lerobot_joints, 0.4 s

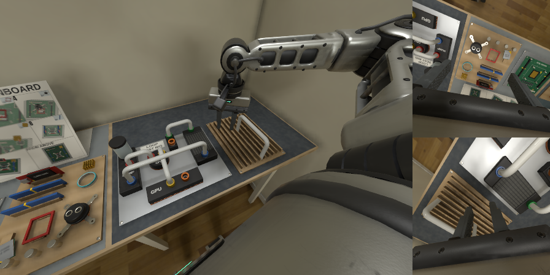R joints 113 70 -113 122 -84 85 -86, 363 -287 160, 0 0 -100, 69 73 0, 32. L joints 119 56 -97 109 -68 101 -125, 389 238 294, 0 0 -100, 0 100 0, 110. Torso joints 426. Base. Head -33 47. Camera 107 -44 471, 57 -37 -73, -54 -84 0
{"right_j1.pos": 112.9, "right_j2.pos": 69.5, "right_j3.pos": -112.7, "right_j4.pos": 121.8, "right_j5.pos": -84.0, "right_j6.pos": 85.1, "right_j7.pos": -86.2, "right_grip.pos": 29, "left_j1.pos": 119.4, "left_j2.pos": 55.7, "left_j3.pos": -96.6, "left_j4.pos": 109.2, "left_j5.pos": -68.4, "left_j6.pos": 101.1, "left_j7.pos": -125.2, "left_grip.pos": 100, "t1.pos": 426.0, "forward.pos": 0.0, "left.pos": 0.0, "turn_left.pos": 0.0, "pan.pos": -33.0, "tilt.pos": 46.9}

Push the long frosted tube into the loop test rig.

{"right_j1.pos": 113.2, "right_j2.pos": 80.8, "right_j3.pos": -111.5, "right_j4.pos": 119.4, "right_j5.pos": -86.0, "right_j6.pos": 89.4, "right_j7.pos": -115.8, "right_grip.pos": 29, "left_j1.pos": 119.4, "left_j2.pos": 55.7, "left_j3.pos": -96.6, "left_j4.pos": 109.3, "left_j5.pos": -68.4, "left_j6.pos": 101.1, "left_j7.pos": -125.2, "left_grip.pos": 100, "t1.pos": 426.0, "forward.pos": 0.0, "left.pos": 0.0, "turn_left.pos": 0.0, "pan.pos": -33.0, "tilt.pos": 46.9}
